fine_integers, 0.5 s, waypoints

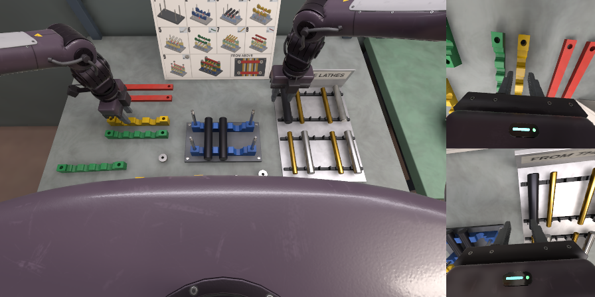R 522 -192 96, 0 0 -100, 1 -100 0, 42. L 482 327 49, 0 -1 -100, 100 1 0, 32. Base. Head 0 68. Camera 114 1 663, 37 0 -93, 0 -100 0
52240,-19186,9599,-31393,-86,18,4240,48181,32722,4888,22120,22284,-91,3178,0,0,0,-8,11850

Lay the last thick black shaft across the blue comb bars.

54595,-23097,6530,-31397,-80,-67,4240,48198,32651,4902,22131,22292,-72,3178,18,-5,-3,-8,11848
